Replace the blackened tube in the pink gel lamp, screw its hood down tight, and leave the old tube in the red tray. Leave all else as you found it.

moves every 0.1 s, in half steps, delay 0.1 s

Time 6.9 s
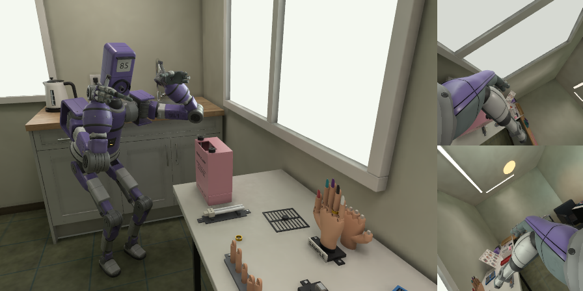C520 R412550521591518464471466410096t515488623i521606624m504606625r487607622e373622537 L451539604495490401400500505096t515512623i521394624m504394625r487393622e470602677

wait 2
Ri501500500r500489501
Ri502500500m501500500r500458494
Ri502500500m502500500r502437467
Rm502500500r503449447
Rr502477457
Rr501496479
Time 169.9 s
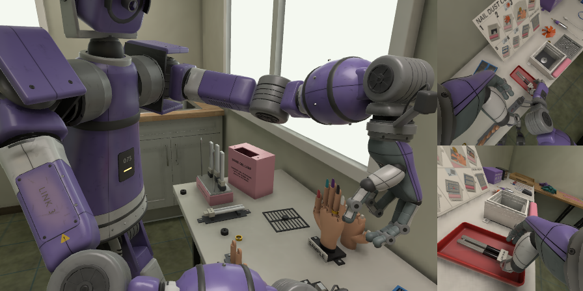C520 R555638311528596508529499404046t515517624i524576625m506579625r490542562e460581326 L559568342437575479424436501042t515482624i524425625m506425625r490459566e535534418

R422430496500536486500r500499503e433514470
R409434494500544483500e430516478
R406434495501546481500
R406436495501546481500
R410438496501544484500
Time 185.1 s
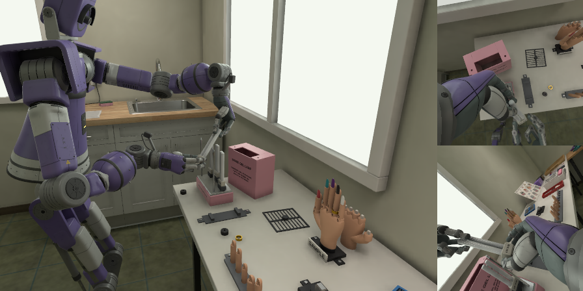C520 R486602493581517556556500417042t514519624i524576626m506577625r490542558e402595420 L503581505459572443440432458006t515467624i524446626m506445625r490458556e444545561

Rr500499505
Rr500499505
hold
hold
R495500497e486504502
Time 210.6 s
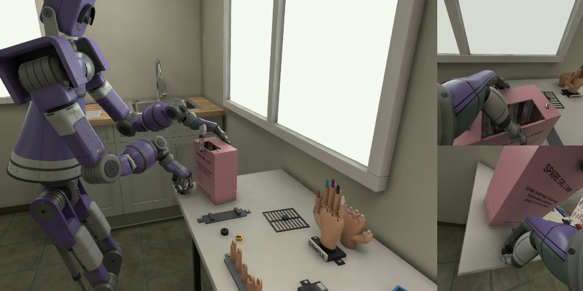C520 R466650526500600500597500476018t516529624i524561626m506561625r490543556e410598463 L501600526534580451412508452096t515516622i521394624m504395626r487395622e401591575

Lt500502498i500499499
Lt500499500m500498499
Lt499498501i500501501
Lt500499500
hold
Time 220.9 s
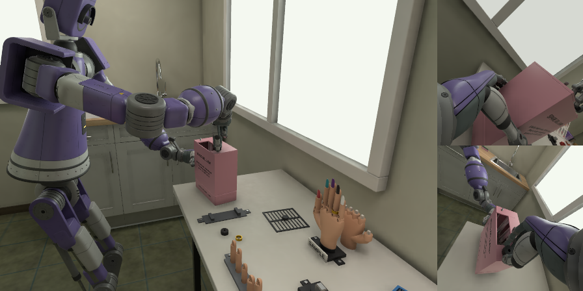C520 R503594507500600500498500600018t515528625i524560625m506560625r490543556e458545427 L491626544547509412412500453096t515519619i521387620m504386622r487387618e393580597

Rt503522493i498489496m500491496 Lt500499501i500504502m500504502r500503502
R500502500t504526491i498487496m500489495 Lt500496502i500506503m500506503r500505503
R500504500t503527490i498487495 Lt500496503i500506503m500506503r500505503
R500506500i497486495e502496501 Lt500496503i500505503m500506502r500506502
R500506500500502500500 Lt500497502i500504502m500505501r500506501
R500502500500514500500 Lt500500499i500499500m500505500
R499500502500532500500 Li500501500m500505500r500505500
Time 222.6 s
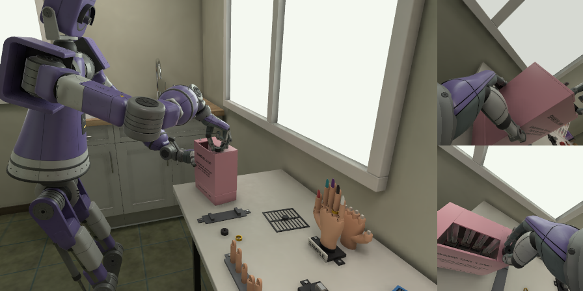C520 R503595506500600500599500515017t514529624i523560626m506561625r490543556e457548429 L491626545547509412412500453096t515512622i521396624m504401626r487401622e393580597

R500500500500598500500
R499500502497558500500
Rt506526491m499487494
R500500500499504502500
hold
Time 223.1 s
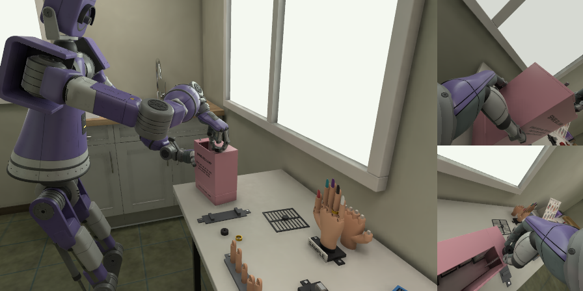C520 R503595506501600500588499452017t514529624i523560626m506561625r490543556e459553446 L491626545547509412412500453096t515513622i521394624m504401626r487401622e393580597

R499500502t503517495i499491497m500492496
R496498502499498502500t500504499i500498499m500498499e504492498
R496498502500496500500t499499500i500501500m500501500 L500500500
R496498502500492500500t499498500i499501500m500501500
R499498502502480501500t499498500i499501500m500501500
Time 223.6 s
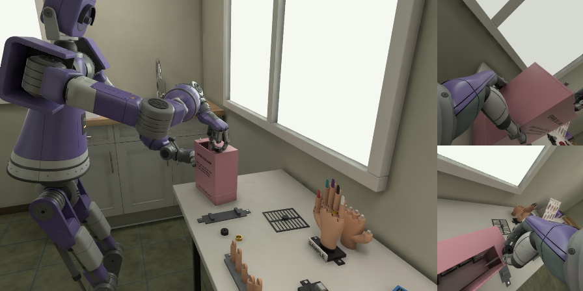C520 R503595506501600500588499453020t515528624i524563626m505563626r490543556e459552445 L491626545546509412411500454096t515513622i521394624m504401626r487400622e393580597

R500498500500446503500t500497500i500501500m500502500
R500500500499416502500t500495500i500506499m501506499r500499502
R498500499500402500500t500497500i500506499m501506499r500498506e488480416
R498502499500400500500i500504499m501504499r500497507
R500500497502398501500m500501500r500498506
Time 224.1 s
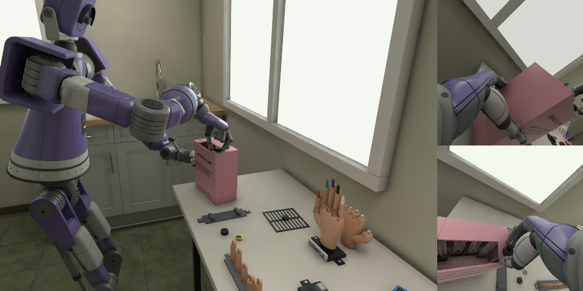C520 R503595507500600500600500503031t515524624i523569625m506569625r490542558e458550432 L490626545546509412412500453096t515513622i521393624m504400626r487400622e393580597

R501500498502400501500t500501500r500499504
R502498497502402501500
R501500498502404501500r500500502e499472480
R503500500502408501500
R506498499502410501500 Lt499476504r501505501
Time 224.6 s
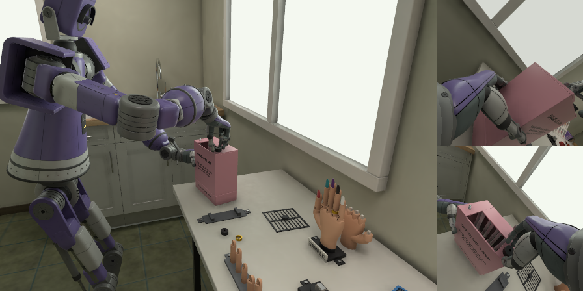C520 R502595506500600499560501580031t515524624i523570625m506570625r490540565e455544420 L490626545546509412412500453096t515513622i521393624m504400626r487400622e393580597

R503500500502406501500
R500500500500404500500
R500500500500400500500 Li499518505r500504500
R500500500500400500500
R499500502503428500500
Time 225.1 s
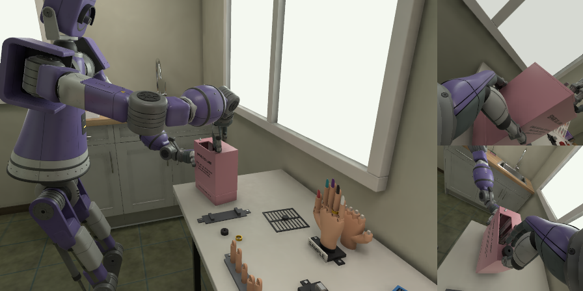C520 R503594506500600499481501598031t515524624i523570625m506570625r490540566e459544432 L490626545547509412412500453096t515514622i521393624m504401626r487400622e393580597

hold
hold
hold
R504500498t500502500m501499500
R506500495498504499500t500505500i500496500m501496500
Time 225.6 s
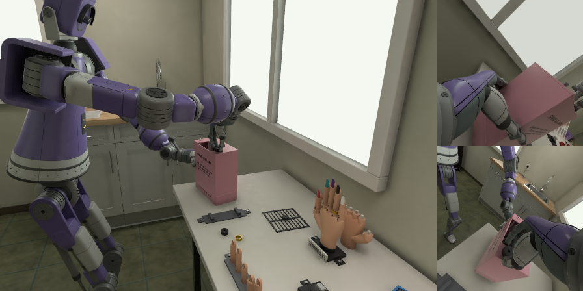C520 R503594506500600501452499587031t515524624i523570625m506570625r490540566e461544441 L491626545547509412412500453096t514514622i521393624m504401626r487401622e393580597

Rm500496500
R502500497500506500500t500505500m500495500e500494493
R500500500500508500500t500504500i500496500m500495500e501494491
R500500500500514500500t500501500i500501500m500495500
R501502498500546500500t501503499i500499500m500499499
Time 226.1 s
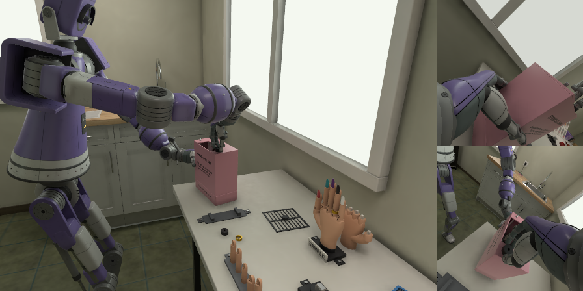C520 R503594506500600500455500590022t515529625i523566625m507565625r490540566e461543440 L491626545547509412412500453096t514514622i521393624m504401626r487401622e393580597

R501502498500578500500t501509497i500498499m500498498r500501498
R500500497500596500500t502514496i499495499m499496498r500500497
R498500499502596501500i499494498m499494498e481486430
R497500500502592501500i499493498r500500497
R499498502502590501500t503512497i499492498r500500497e489494468
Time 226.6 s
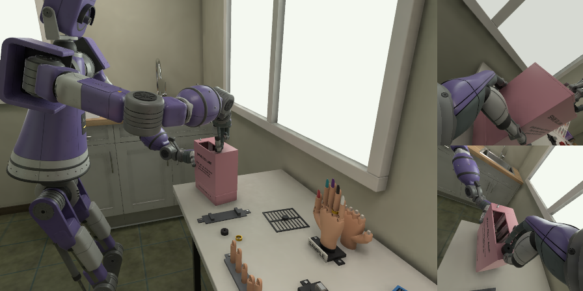C520 R504595505500600499518501598019t514532624i524566625m506564625r490540564e457543423 L491626545547509412412500453096t514514622i521393624m504401626r487401622e393580597

R499498502500592500500
R499500502501596498500r500501497
R500500503501596498500 Lt500476504i500519505m501510500r500505501
R500500503500600500500
R503498502500602500500t503513496i499494498r500501497
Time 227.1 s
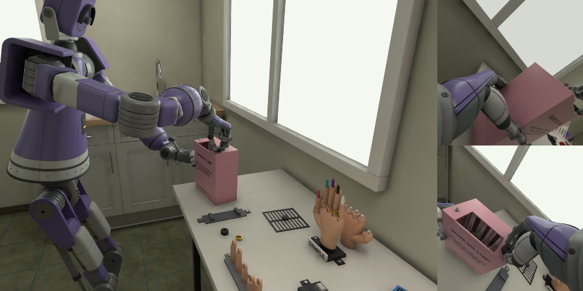C520 R503595505500600500584500554018t514531624i524565625m506563625r490541559e456544421 L491626545547509412412500453096t514514622i521393624m504401626r487401622e393580597

R503498502500604500500e519516577
R502500501498602499500
R502500501497602500500
R500500500497580500500
R501500498497538500500
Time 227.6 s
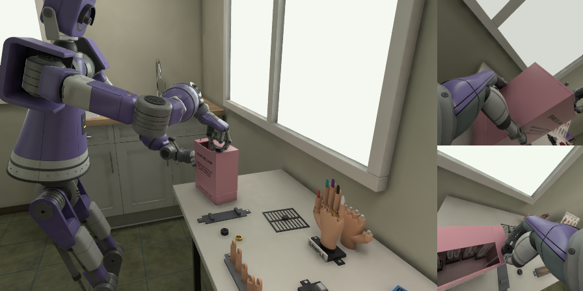C520 R503594506500600501595500468018t514531624i524565625m506562624r490542556e460549440 L491626545547509412412500453096t515514622i521394624m504401626r487401622e393580597

hold
hold
Rt504513497i499494499r500501499
R501500498499498502500t502506498i500497499m500498499r500501500
R501500498499488502500t500499500i500501500m500501500r500499500 Lt498477504m500510500
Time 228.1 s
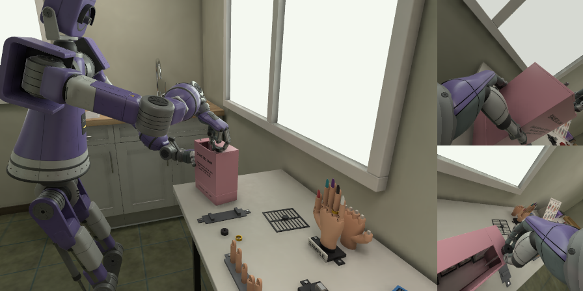C520 R503595506500600500588500453018t514531624i524565625m506562624r490542556e460550445 L491626545547509412412500453096t515514622i521394624m504401626r487401622e393580597

R501500498499456502500r500499501e498486457
R501500498499420502500t500499500i500502500m500502500
R501500498500402500500t500499500i500503500m500502500
R500502497500398500500t500499500i500503500m500503500e484482415
R500502497499396502500t499499499i500501500
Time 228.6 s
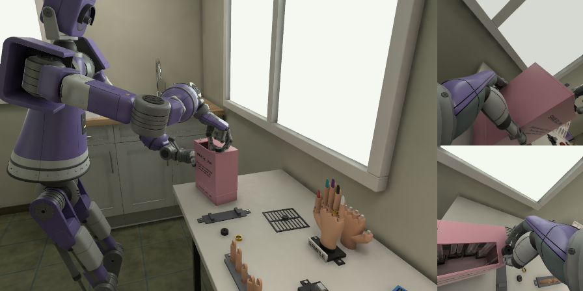C520 R504594506500600500600500498024t514527624i524567625m506565625r490542557e459547433 L491626545547509412412500453096t515514622i521394624m504401626r487401622e393580597

R500500497500396503500i500498500
R501500498502400501500t500498500i500499500m500502500r500499504
R501500498502400501500t501498500i500500501r500499505e497474476
R501500498502404501500t501498501i500502501m501502501r500499506
R503498500502410501500r500499505
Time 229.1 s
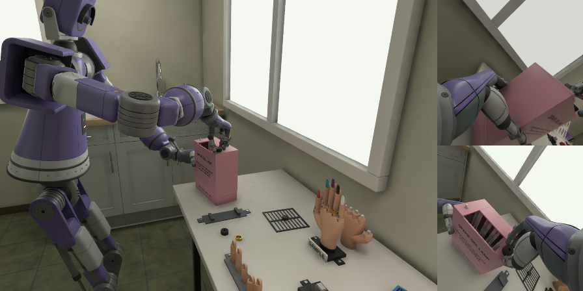C520 R503595506500600499563501578028t514525624i524568625m506568625r490541560e456542420 L491626545547509412412500453096t515514622i521394624m504401626r487401622e393580597

R502498501502410501500r500499504
R502500501502408501500t501500500
R502500501500404500500
R499500502500400500500
R499498502500418500500
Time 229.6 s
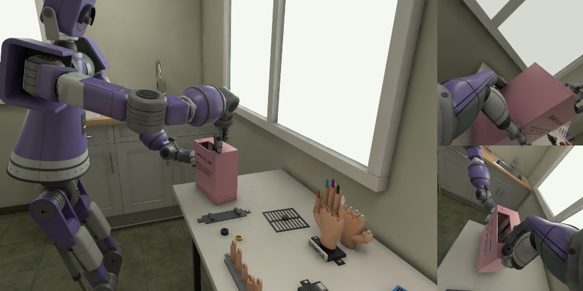C520 R504595505500600500486500599030t515524624i524569626m507569626r490540565e459543430 L491626545547509412412500453096t515514622i521394624m504401626r487401622e393580597

R499498502500458500500
Rr500500501
Lt499478504i499520505r501504501
R500500500500500500500
hold
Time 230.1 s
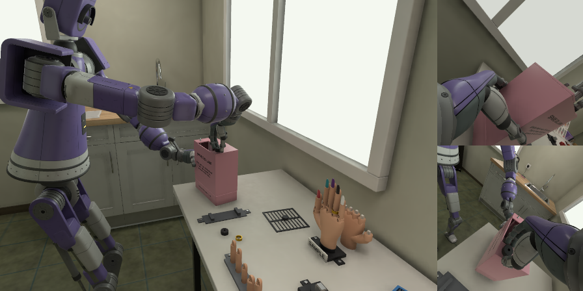C520 R503594506500600500451500587030t515524624i524569626m507569626r490540566e462543441 L491626545547509412412500453096t515514622i521394624m504401626r487401622e393580597

hold
R501502498500502500500t500505500i500494500m500494500
R501502498500504500500
R501500498498506499500t500505500i500494500m500494500
R501500498498506499500t500505500i500498500m500499500e500492490
R501500498500506500500t500503499i500497499m500497499
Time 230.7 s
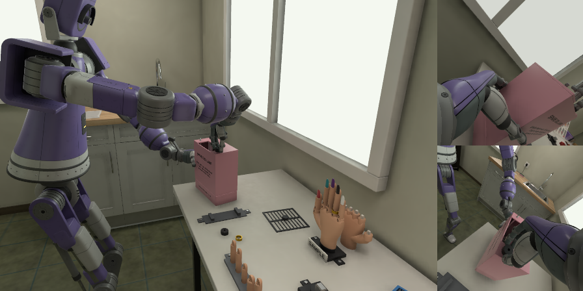C520 R503594506500600500454500589022t515528625i524564626m507564626r490540566e461543441 L491626545547509412412500453096t515514622i521394624m504401626r488401622e393580597

R501500498500514500500t501508498i499494498m500495498r500501498
R500502500500546500500t501513496i498491497m499492496r500500497
R501500498500580500500
R500500497500594500500t502514496i499491498m499492497r500500497 L500500500
R501500498501596498500r500500497e480482427
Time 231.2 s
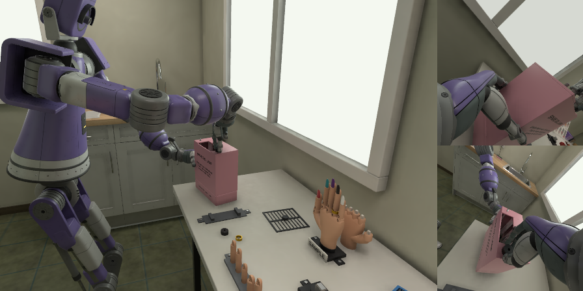C520 R504595506500600499492501600019t515530624i524564626m506563625r490540563e459543431 L491626545547509412412500453096t515514622i521394624m504401626r488401622e393580597

R500498500501592498500
R500498500503590500500i498491497r500500497e489488468
R500500500502590501500 Lt500478504r500503500
R500500500500590500500
R500500500500594500500r500501498
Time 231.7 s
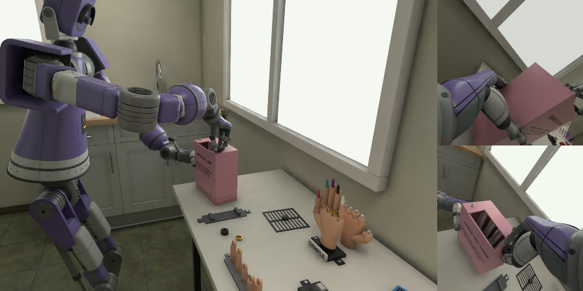C520 R503595506499600500567501575018t515530624i524563626m506562625r490540559e456540419 L491626545547509412412500453096t515514622i521394624m504401626r488401622e393580597

R502500501500598500500
R502498501501602498500 Lr500504501
R502498501498600499500m500494498r500501498
R502498501498602499500e519514584
R502498501498602499500
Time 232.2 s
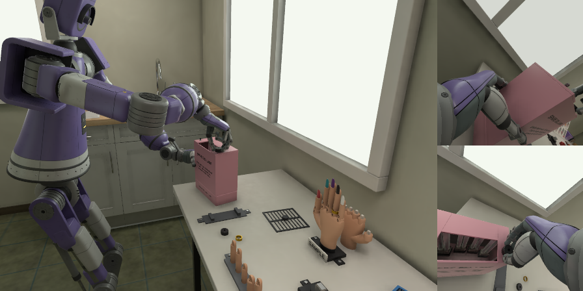C520 R503595506499600500600501497018t514530624i524562625m506562625r490542557e459545430 L491626544547509412412500453096t515514622i521394624m504401626r487401622e393580597

R500498500498582499500
R500498500500544500500
hold
hold
hold
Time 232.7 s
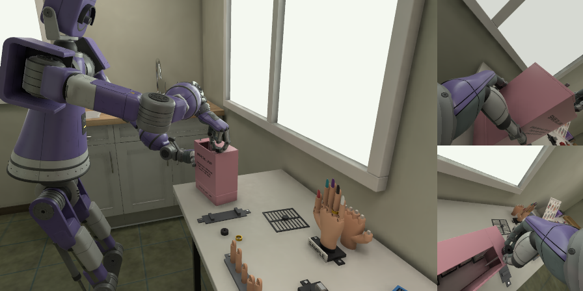C520 R503595506500600501588500452018t514530624i524562625m506562625r490542556e460548444 L491626545547509412412500453096t515514622i521394624m504401626r487401622e393580597

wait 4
R500498500500498500500t502508498i499496499m500497499r500501500
R500498500500488500500t500501500i500499500m500499500r500501500
R500498500500454500500t500499500i500501500m500501500r500499500e500486458
R500500500500420500500t500499500i500502500m500502500r500499500
R500500500500400500500t500498500i500502500m500503500
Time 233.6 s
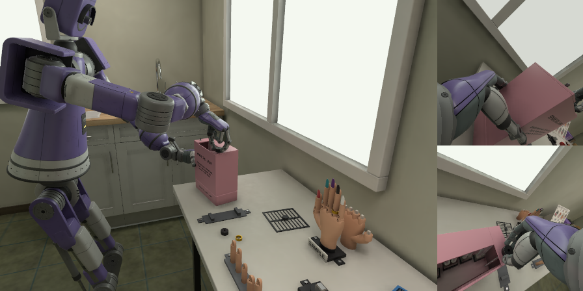C520 R504594506500600500596500472022t514527625i524564626m506563626r490542556e460547441 L491626545547509412412500453096t515514622i521394624m504401626r487401622e393580597

R500500500499398502500t499498500i500503500m500503500
R500500500500400500500t500496500i500505500m500505500r500499503e482478429
R498500499502398501500t500498500r500499505
R498500499502402501500r500498506
R500500500502408501500r500499506e496476478
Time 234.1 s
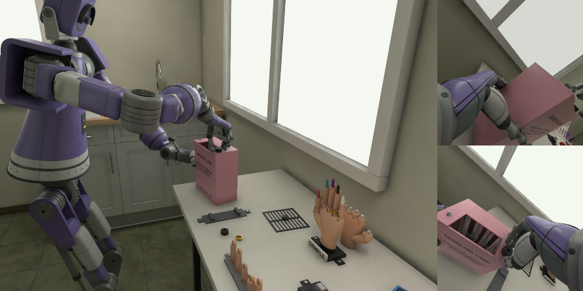C520 R503594506500600499582501557031t514524625i524569626m506569626r490541560e457542422 L491626545547509412412500453096t515514622i521394624m504401626r487401622e393580597

R502500501502410501500t501500500r500500505
R502500501502414501500
R502500501502412501500
R500500500502410501500r500500501
R500500500500406500500
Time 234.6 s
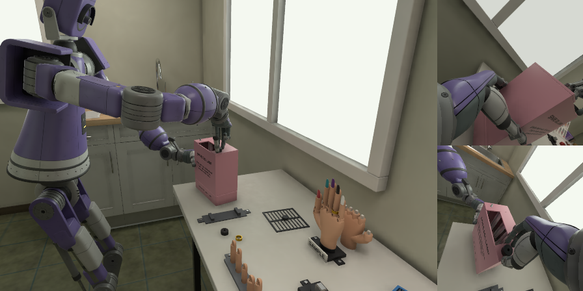C520 R504594506500600499516501599031t515524625i524570626m506570626r490540565e457540422 L491626545547509412412500453096t515514622i521394624m504401626r487401622e393580597

R499500502500402500500 Lt500479504i500521505r500503500
R499498502502408501500
R499498502502444501500
hold
R500500497498498499500
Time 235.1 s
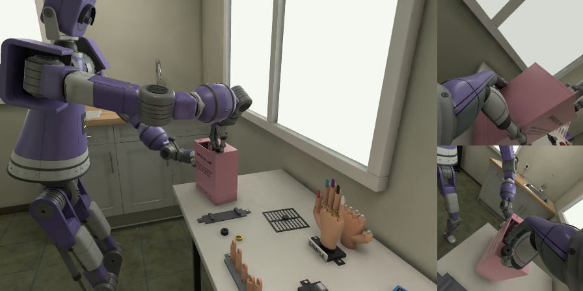C520 R503594506499600501452499587031t515524625i524570626m506570626r490540566e462542441 L491626545547509412412500453096t515515622i522394624m504401626r487401622e393580597

hold
hold
hold
R502502501
R502504501
hold
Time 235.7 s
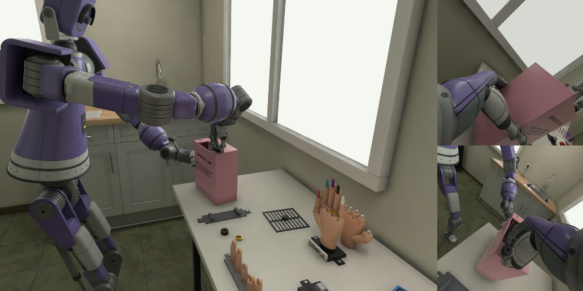C520 R504594506499600500451500587031t515524625i524570626m506570626r490540566e462542442 L491626545547509412412500453096t515515622i522394624m504401626r487401622e393580597

hold
hold
Rt500505500i499495500m501495500
R501500498500504500500t500506500i499493500m501494500
Rt500506500m500494500
R500500497500506500500t500505500i500496500m500494500 Lr500504501
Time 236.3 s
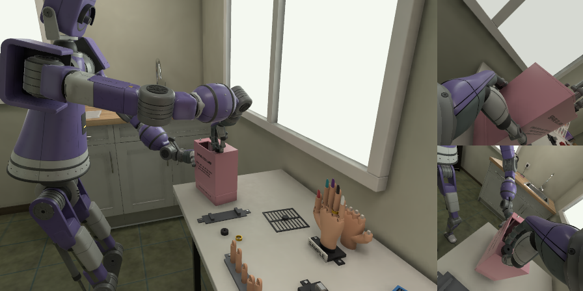C520 R504595506500600500453500588022t515528625i524566626m507565626r490540566e462542441 L491626545547509412412500453096t515515622i522394624m504401626r487401622e393580597

R500500497500508500500t500500499i500498499m500496499
R501500498500514500500t501506498i500495498m500497498e498494479
R501500498498546499500t501512497i499492498m499495497r500500497
R501500498498578499500t502516496i499491498m499493497
R500500497501594498500r500500497
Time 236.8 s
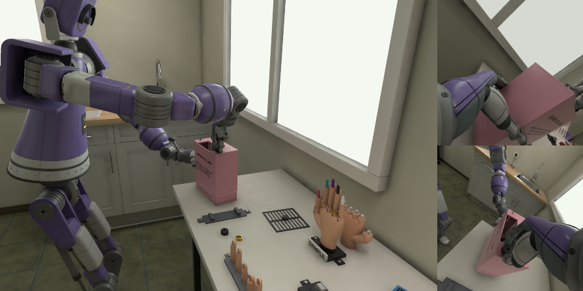C520 R504595506500600499475501597019t514530624i524564626m506562625r490540564e461542436 L491626545547509412412500453096t515515622i522395624m504401626r487401622e393580597

R498500499503592500500i498490497r500500497e481480430
R500500500503590500500
R499500502500586500500t503514496r500500497e490486469
R499500502500586500500
R499500502500588500500t504514496r500501497
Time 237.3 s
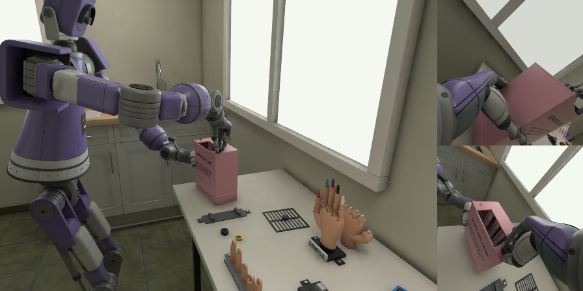C520 R504595505500600499552501585018t514530624i524564626m506561625r490540560e457538420 L491626545547509412412500453096t515515622i522394624m504401626r487401622e393580597

R502498501501592498500
R502500501501598498500
R500500503500600500500m500496498r500501498
R500498503500602500500e518516571
R503498502500600500500
